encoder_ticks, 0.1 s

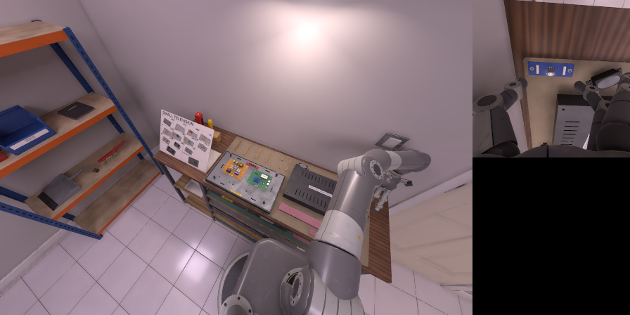R joints 0 82 -61 53 40 86 108, 728 -288 919, -1 1 -100, -100 1 1, 92, tips 0 -59 176, 30 124 157, 0 57 178, -30 124 158. Torso joints 880. Base. Head 28 52. Camera 6 192 1742, 54 29 -79, 47 -88 0
2050,2981,1359,2653,2500,3031,3282,92,0,-59,176,30,124,157,0,57,178,-30,124,158,880,0,0,2048,2366,2639

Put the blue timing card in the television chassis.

2054,2983,1359,2649,2504,3028,3283,93,0,-60,176,30,124,158,0,57,178,-30,125,157,880,0,0,2048,2364,2639
